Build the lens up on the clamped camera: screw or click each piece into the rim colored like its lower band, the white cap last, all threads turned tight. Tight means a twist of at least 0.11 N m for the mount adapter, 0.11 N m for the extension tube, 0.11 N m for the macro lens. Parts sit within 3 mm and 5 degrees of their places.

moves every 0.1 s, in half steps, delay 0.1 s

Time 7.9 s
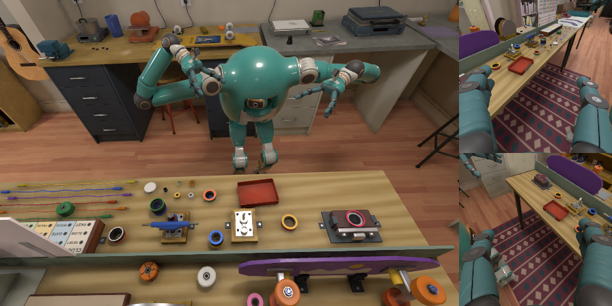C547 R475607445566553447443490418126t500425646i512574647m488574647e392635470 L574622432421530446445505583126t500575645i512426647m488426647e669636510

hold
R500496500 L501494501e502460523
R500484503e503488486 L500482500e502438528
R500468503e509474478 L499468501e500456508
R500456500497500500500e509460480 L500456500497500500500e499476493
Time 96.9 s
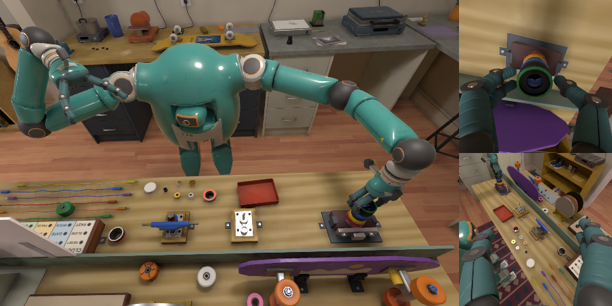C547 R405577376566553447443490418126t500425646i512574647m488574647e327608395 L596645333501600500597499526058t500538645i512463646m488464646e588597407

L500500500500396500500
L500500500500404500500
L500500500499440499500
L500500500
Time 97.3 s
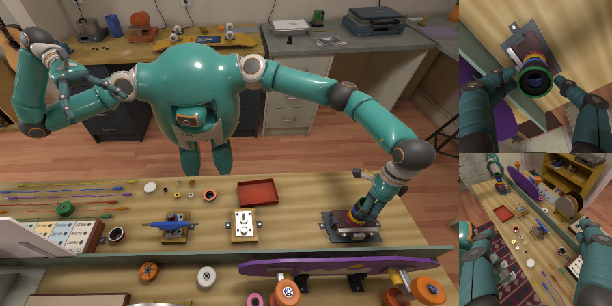C547 R405577376566553447443490418126t500425646i512574647m488574647e327608395 L596645333501600500552499585058t500538645i512463646m488464646e588598406

hold
hold
Lt500496500i500504500m500504500
L500500500500504500500t500495500m500505500
L500500500500512500500t500495500i500505500
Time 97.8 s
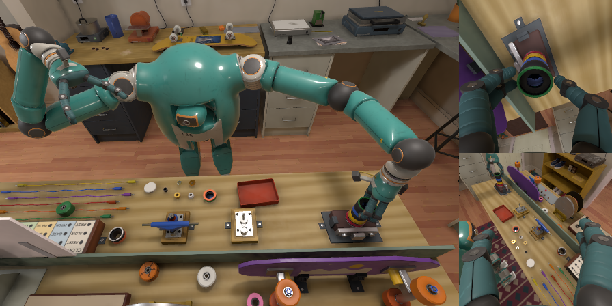C547 R405577376566553447443490418126t500425646i512574647m488574647e327608395 L596645333501600500544500590057t500537645i512463646m488464646e588598407

L500500500500522500500t500495500i500504500m500505500
L500500500501554501500t500495500i500505500m500504500
L500500500501588501500t500501500m500500501
L500500500501604501500t500499500i500500501
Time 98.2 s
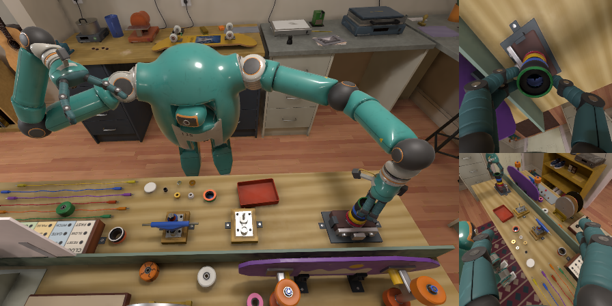C547 R405577376566553447443490418126t500425646i512574647m488574647e327608395 L596645333501600500563499578047t500532646i512468646m488469646e588598406

L500500500501606501500t500493498i500504499m500505499
L500500500500606500500t500485496i500509498m500510497
L500500500499606501500t500482495i500512497m500513497
L500500500501606501500
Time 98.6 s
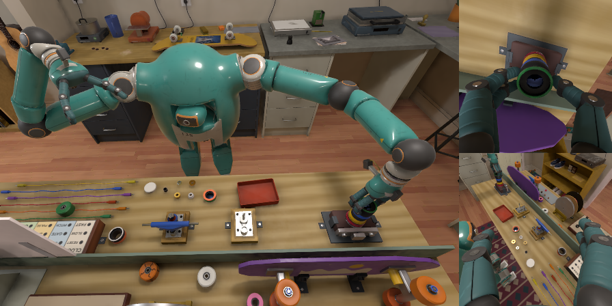C547 R405577376566553447443490418126t500425646i512574647m488574647e327608395 L596645333501600500599499510045t500532645i512469646m488469646e588597407

L500498500501606501500i500512498m500513498
L499498501501606501500m500513497
L499500501501606501500
L499500501500606500500
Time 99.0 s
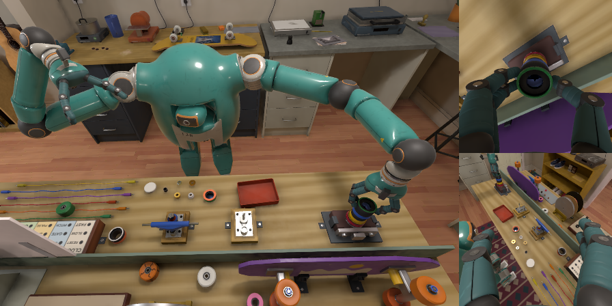C547 R405577375566553447443490418126t500425646i512574647m488574647e327608395 L596645333501600500577500436044t500531645i512470646m488469647e588596407

L499498501500606500500
L499500501501606501500
L500500503501606501500
L500498503501606501500
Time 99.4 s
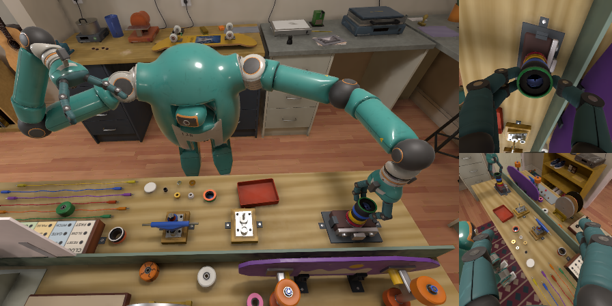C547 R405577375566553447443490418126t500425646i512574647m488574647e327608395 L596645333501600500508500400044t500531645i512470646m488470646e588596407

L500500503501606501500
L501500501501606501500
L501498501501606499500
L501498501501606499500
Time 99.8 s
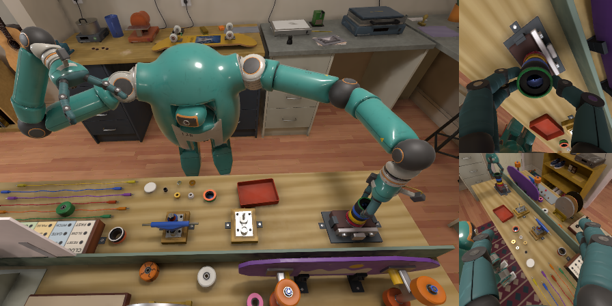C547 R405577375566553447443490418126t500425646i512574647m488574647e327608395 L596645333500600500434500425044t500531645i512470646m488470646e588595407

L503500503501604501500
L503500503501604501500
L503500503500602500500
L503498503500588500500
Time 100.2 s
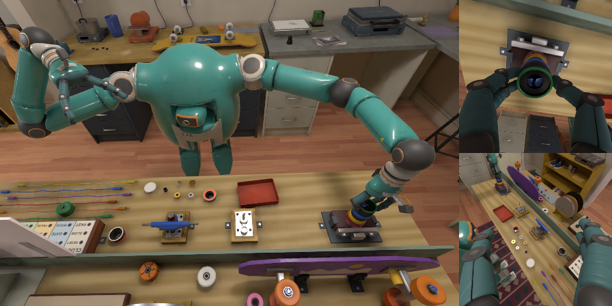C547 R405577375566553447443490418126t500425646i512574647m488574647e327608395 L596645333500600500400500494044t500531645i512470647m488470646e588595407

L504498502501572499500
L503500500501554499500
L503500500500538500500
L504498502500520500500
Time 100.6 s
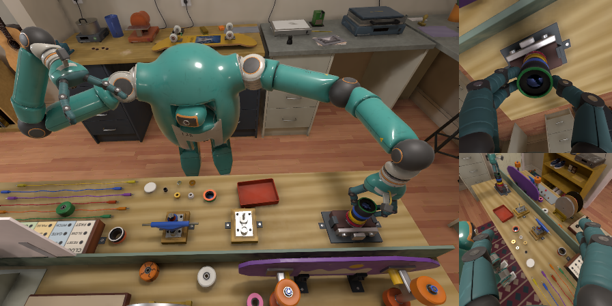C547 R405577376566553447443490418126t500425646i512574647m488574647e327608395 L596645333501600500412501547044t500531645i512470647m488470646e588595407

hold
hold
L501498499500502500500t500487497i500509497m500508498
L501496499t500496499i500503499m500503499
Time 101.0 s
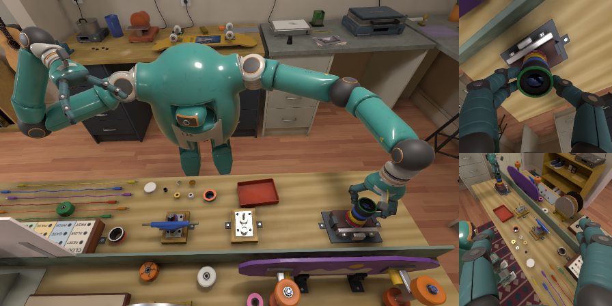C547 R405577376566553447443490418126t500425646i512574647m488574647e327608395 L596645333500600500416500555043t500531645i512470647m488471646e588595407

L501490499t500501500i500499500m500499500
L500480500t500502500i500498500m500498500
L494460503t500502500i500496500m500497500
L480446505499500499500t500503500i500495500m500495500
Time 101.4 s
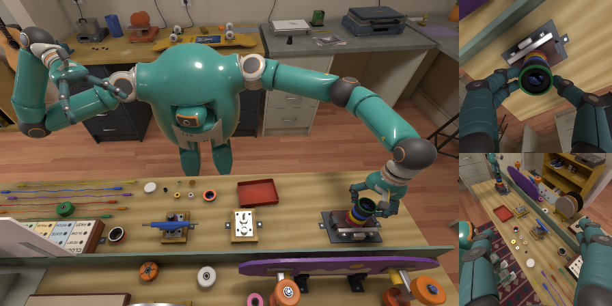C547 R405577375566553447443490418126t500425646i512574647m488574647e327608395 L596643333500600500417500556047t500534645i512469646m488470646e588594407

L443454512492502500500t500511500i500487500m500487500
L406472523483500499500t500511500
L394486528472500499500t500509500m500491500
L396496529462500500500
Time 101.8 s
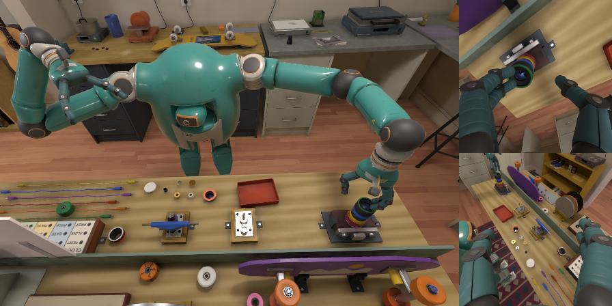C547 R405577375566553447443490418126t500425646i512574647m488574647e327608395 L584634336502600493417505556066t500542645i512459647m488459646e591590413

L394500531455500504500m500498500
L386502533449502510500
L377502533454502516500
L372502533471504519500
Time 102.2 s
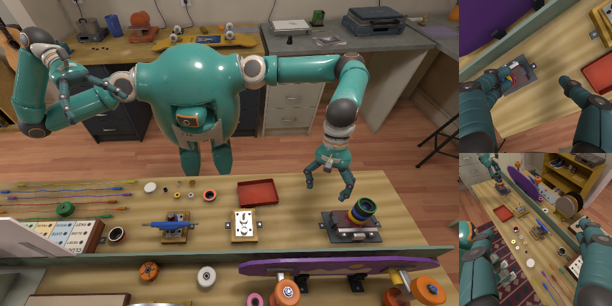C547 R405577376566553447443490418126t500425646i512574647m488574647e327608395 L561633342500592461417522552073t500546645i512455646m488456646e596583431

L372508530495504518500
L376518526521504513500
L379528523539504504500
L381536522550502494500e433566338
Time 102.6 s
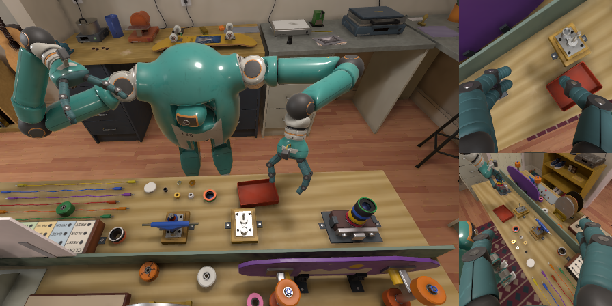C547 R405577376566553447443490418126t500425646i512574647m488574647e327608395 L533635349489589456416515552073t500546645i512455646m488455646e595589425

L379542523551502487500e407550340
L380548525546502484500
L383550525533500485500
L385554526520500489500e401516412
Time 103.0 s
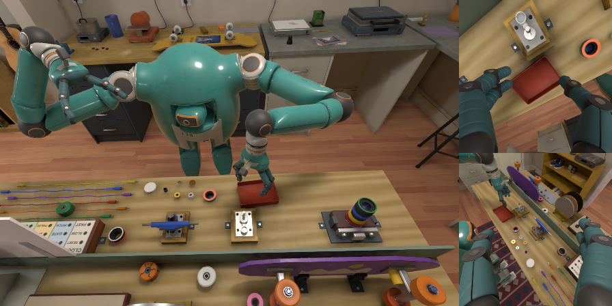C547 R405576375566553447443490418126t500425646i512574647m488574647e327608395 L507644355495599490417502556073t500546645i512455646m488455646e577601391

L386554528509500495500e407512431
L389556528
L400556525
L424552519
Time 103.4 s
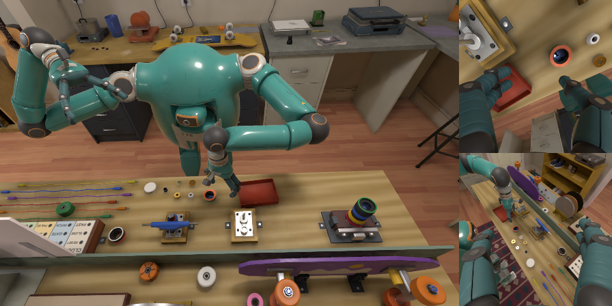C547 R405577376566553447443490418126t500425646i512574647m488574647e327608395 L483656361501600500417501556073t500546645i512455646m488455646e555607375

L452540513
L480520505
hold
hold
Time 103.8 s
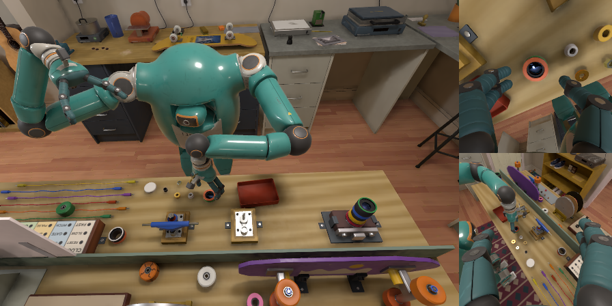C547 R405577376566553447443490418126t500425646i512574647m488574647e327608395 L471665364501600500417501556073t500546645i512455646m488455646e545613372

hold
L500512500t500495500i500505500m500505500
L499528501
L499538501t500495500i500505500m500505500
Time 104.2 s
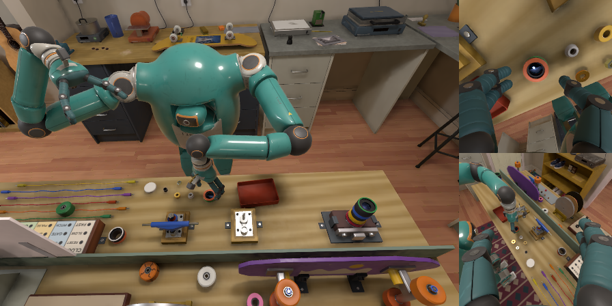C547 R405577376566553447443490418126t500425646i512574647m488574647e327608395 L471666363500600500417500556072t500545645i512456646m488456646e545613372

L500538500t500495500i500505500m500505500
L501532501t500495500i500505500m500505500
L500524500t500495500i500505500m500505500
L501512499t500495500i500505500m500505500
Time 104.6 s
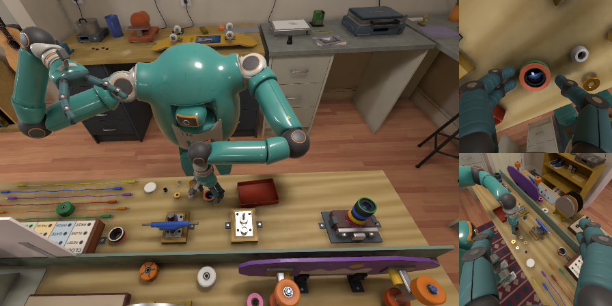C547 R405577376566553447443490418126t500425646i512574647m488574647e327608395 L471673364500600500417500556059t500539645i512462646m488462646e545617373

L500504500500498500500t500495500i500505500m500505500
L500500500t500495500i500505500m500505500
L500500500500496500500t500495500i500505500m500505500
Lt500495500i500505500m500505500
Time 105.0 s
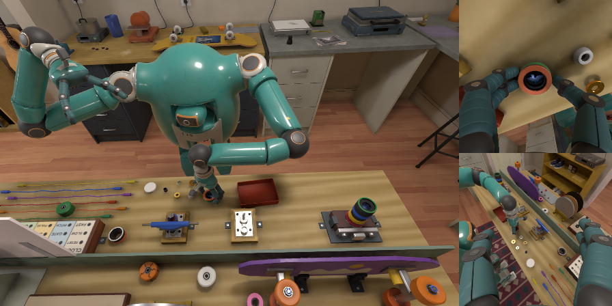C547 R405577376566553447443490418126t500425646i512574647m488574647e327608395 L471675364500600500417500555048t500533645i512467646m488468646e545618374

L500500500500498500500t500501500i500505500m500500501
Lt500496499i500503499m500503499
Lt500490498i500506499m500507499
Lt500485496i500508498m500510497
